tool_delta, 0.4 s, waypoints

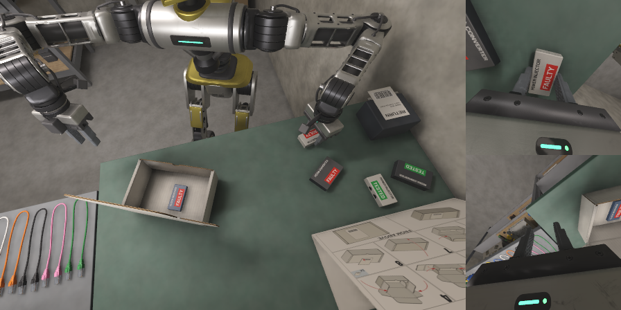R -458 491 279, -3 98 -20, 98 0 -18, 40. L 218 623 337, 0 100 0, -42 0 91, 44. Base. Camera 641, -7 91 40, 100 8 0

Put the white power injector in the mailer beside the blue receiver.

R500500500 L505500491500500503488 B500500500
